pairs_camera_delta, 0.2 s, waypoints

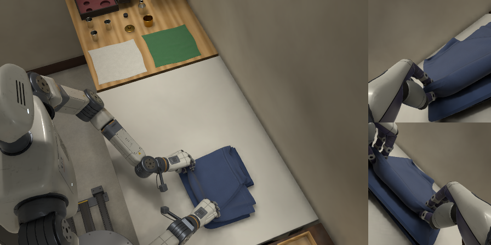R 97 339 1570, 31 25 92, 62 -78 0, 1, tips 23 36 124, 22 54 127, 4 50 126, -12 47 122, -27 49 109. L 25 193 1669, 40 36 84, -82 55 16, 4, tips 14 -32 124, 22 -51 126, 9 -51 127, -13 -50 122, -28 -49 109. Base. Camera 1559, -1 -56 -83

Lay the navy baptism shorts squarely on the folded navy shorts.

R: position x=-8 y=+6 z=+1 rotation rx=+0.3 ry=+0.2 rz=-0.1 grip=-1 thumb thumb_x=-3 thumb_y=+35 thumb_z=-18 index index_x=-4 index_y=-26 index_z=-12 middle middle_x=+1 middle_y=-10 middle_z=-5 ring ring_x=+0 ring_y=+0 ring_z=+0 | L: position x=-9 y=+6 z=+1 rotation rx=+0.0 ry=+0.5 rz=-0.3 grip=-4 thumb thumb_x=+6 thumb_y=-37 thumb_z=-17 index index_x=-3 index_y=+23 index_z=-11 middle middle_x=-4 middle_y=+12 middle_z=-7 ring ring_x=+1 ring_y=+2 ring_z=-1 little little_x=+0 little_y=-1 little_z=+0 | base forward=+0 left=+0 turn_left=+0.0
